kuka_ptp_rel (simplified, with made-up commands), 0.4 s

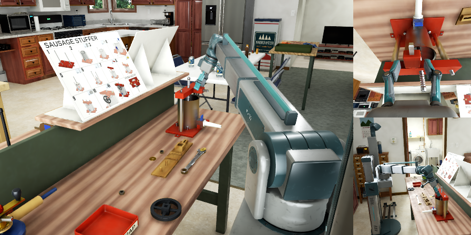R joints 61 99 193 192 19 -87 -59, 543 -731 222, 38 0 -93, 1 100 0, 58. Torso joints 637. Base. Camera 48 573 603, 40 -84 -37, -90 -43 0

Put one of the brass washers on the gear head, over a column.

PTP_REL {A1 0.53, A2 4.31, A3 -7.3, A4 -7.3, A5 -1.04, A6 -4.70, A7 -4.07}
GRIP(54.8)
